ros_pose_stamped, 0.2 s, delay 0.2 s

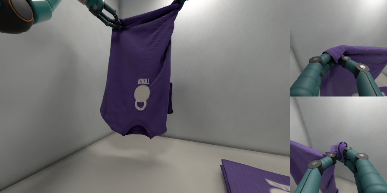R 600 -63 712, 97 18 -14, 18 -98 0, 0, tips 0 -3 145, 12 4 148, -12 3 147. L 673 249 700, 83 -53 -15, -54 -84 2, 0, tips 0 5 146, 12 -4 148, -12 -6 147. Base. Head 10 0. Camera 194 16 309, 98 17 0, 17 -98 0
right_pose: {position: {x: 0.5998, y: -0.0631, z: 0.7123}, orientation: {x: -0.752, y: -0.068, z: -0.653, w: 0.058}}
right_gripper: {position: 0.0000}
right_thumb: {thumb_x: 0.0000, thumb_y: -0.0031, thumb_z: 0.1454}
right_index: {index_x: 0.0115, index_y: 0.0044, index_z: 0.1475}
right_middle: {middle_x: -0.0115, middle_y: 0.0026, middle_z: 0.1466}
left_pose: {position: {x: 0.6734, y: 0.2491, z: 0.7005}, orientation: {x: 0.731, y: -0.206, z: 0.623, w: 0.188}}
left_gripper: {position: 0.0000}
left_thumb: {thumb_x: 0.0000, thumb_y: 0.0048, thumb_z: 0.1464}
left_index: {index_x: 0.0115, index_y: -0.0042, index_z: 0.1478}
left_middle: {middle_x: -0.0115, middle_y: -0.0063, middle_z: 0.1473}
base: {forward: 0.0000, left: 0.0000, turn_left: 0.000}
head: {pan: 0.173, tilt: 0.001}

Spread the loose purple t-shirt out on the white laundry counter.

right_pose: {position: {x: 0.6041, y: -0.0644, z: 0.7106}, orientation: {x: -0.753, y: -0.067, z: -0.652, w: 0.058}}
right_thumb: {thumb_x: 0.0000, thumb_y: 0.0276, thumb_z: 0.1238}
right_index: {index_x: 0.0115, index_y: -0.0225, index_z: 0.1309}
right_middle: {middle_x: -0.0115, middle_y: -0.0223, middle_z: 0.1310}
left_pose: {position: {x: 0.6775, y: 0.2481, z: 0.6988}, orientation: {x: 0.732, y: -0.206, z: 0.621, w: 0.187}}
left_thumb: {thumb_x: 0.0000, thumb_y: -0.0289, thumb_z: 0.1226}
left_index: {index_x: 0.0115, index_y: 0.0233, index_z: 0.1310}
left_middle: {middle_x: -0.0115, middle_y: 0.0203, middle_z: 0.1317}
base: {forward: 0.0757, left: -0.0140, turn_left: -0.018}
head: {pan: 0.175, tilt: 0.001}
